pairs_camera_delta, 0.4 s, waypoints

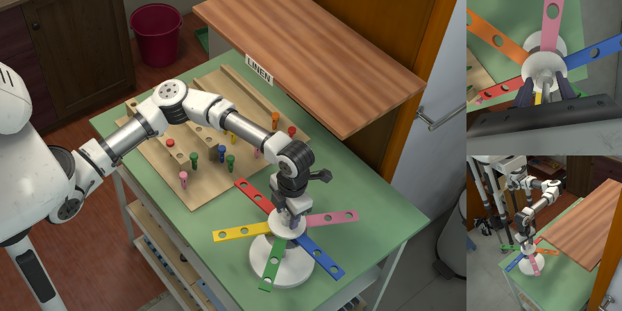R 133 149 1434, -1 63 77, 51 67 -54, 46. Camera 1411, 1 -63 -77

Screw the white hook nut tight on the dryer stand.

position x=+0 y=+0 z=+0 rotation rx=+0.5 ry=-31.8 rz=-38.7
